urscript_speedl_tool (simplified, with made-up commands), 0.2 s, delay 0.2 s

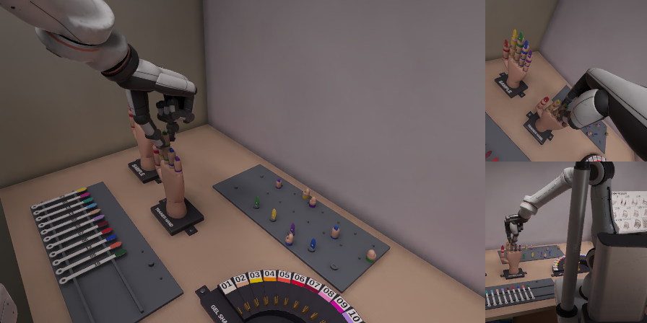R -161 328 608, 4 100 5, 57 -6 82, 1, tips 21 50 176, 23 82 178, 9 63 90, -14 60 81, -31 59 73. Base. Camera 548, 1 54 84, 100 -2 0

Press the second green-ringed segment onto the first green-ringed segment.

speedl(in_tool([-0.003, -0.004, 0.025, 0.00, 0.00, 0.00]), a=5)
rq_move(255)
set_thumb([-0.002, 0.001, -0.006])
set_index([0.000, 0.000, 0.000])
set_middle([0.000, 0.000, 0.000])
set_ring([0.000, 0.005, -0.005])
set_little([0.000, 0.000, 0.000])
set_base([0.000, 0.000, 0.00])
